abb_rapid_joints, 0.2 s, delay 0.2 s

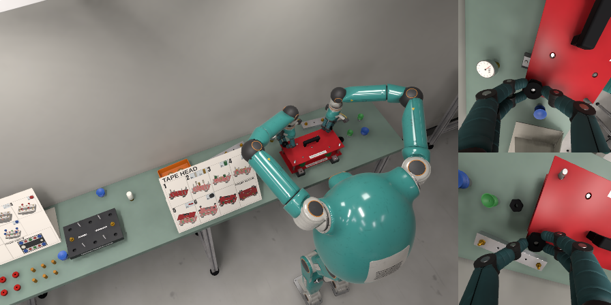R joints 109 56 -95 94 -74 75 124, 494 -155 975, 0 0 -100, -39 92 0, 20, tips 0 -19 144, 12 18 145, -12 20 146. L joints 109 48 -93 92 -75 76 -102, 491 91 974, 1 1 -100, -97 -24 -1, 20, tips 0 19 144, 12 -19 146, -12 -19 146. Torso joints 474. Base. Camera -490 720 2639, 52 -18 -83, -38 -93 -4
T_ROB_R: MoveAbsJ [108.8,56.3,-95.3,94.4,-73.9,75.4,123.9], vmax, fine, tool0;
T_ROB_R: g_MoveTo 20.2;
T_ROB_R: Set_thumb [0.0,-18.5,144.1];
T_ROB_R: Set_index [11.5,17.8,145.4];
T_ROB_R: Set_middle [-11.5,19.6,145.8];
T_ROB_L: MoveAbsJ [109.2,47.5,-92.8,91.9,-75.5,76.4,-102.3], vmax, fine, tool0;
T_ROB_L: g_MoveTo 20.3;
T_ROB_L: Set_thumb [0.0,18.5,143.9];
T_ROB_L: Set_index [11.5,-18.7,145.8];
T_ROB_L: Set_middle [-11.5,-19.0,146.1];
Set_torso [474.1];
Set_base [0.0,0.0,0.0];

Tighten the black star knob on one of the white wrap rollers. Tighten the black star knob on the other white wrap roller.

T_ROB_R: MoveAbsJ [109.0,56.0,-96.2,94.2,-73.7,74.6,136.4], vmax, fine, tool0;
T_ROB_R: g_MoveTo 5.2;
T_ROB_R: Set_thumb [0.0,20.8,117.5];
T_ROB_R: Set_index [11.5,-13.7,129.4];
T_ROB_R: Set_middle [-11.5,-15.1,127.9];
T_ROB_L: MoveAbsJ [107.2,47.7,-90.5,91.9,-77.0,77.7,-138.2], vmax, fine, tool0;
T_ROB_L: g_MoveTo 5.1;
T_ROB_L: Set_thumb [0.0,-20.6,118.8];
T_ROB_L: Set_index [11.5,15.2,128.8];
T_ROB_L: Set_middle [-11.5,15.4,128.0];
Set_torso [475.2];
Set_base [0.1,0.2,0.0];
